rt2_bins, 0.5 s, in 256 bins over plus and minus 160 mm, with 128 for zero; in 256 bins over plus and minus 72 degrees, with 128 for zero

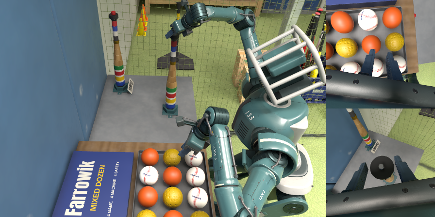R 486 -277 472, 54 -46 -71, -65 -76 0, 59. L 345 249 294, 42 -6 -91, -13 -99 0, 24. Base. Camera 305 870 1030, 14 -74 -66, -98 -21 2

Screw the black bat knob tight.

0 129 131 128 129 129 220 119 128 128 128 128 128 128 198 128 128 128
